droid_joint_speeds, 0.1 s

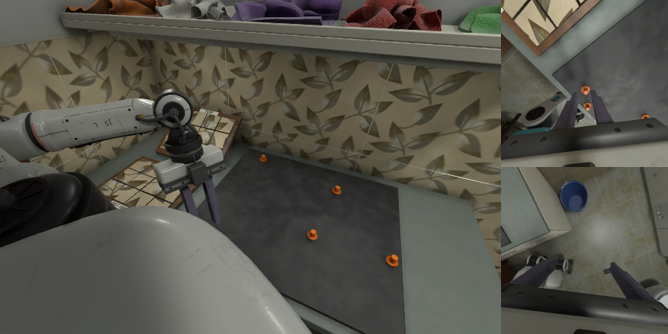R joints 135 61 -117 102 -67 98 -142, 420 -336 220, 0 0 -100, 0 -100 0, 128. L joints 99 118 -97 134 -80 89 109, 219 399 62, 1 -23 -97, 100 5 0, 32. Torso joints 314. Base. Head 56 38. Camera 119 72 476, 44 65 -62, 83 -56 0

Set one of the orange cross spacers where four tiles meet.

[0.00, 0.00, 0.00, 0.00, 0.00, 0.00, 0.00, 0.00, -0.01, -0.04, -0.06, -0.03, 0.00, -0.07, -0.06, 0.75, 0.000, 0.000, 0.000, 0.00, 0.00, 0.00]
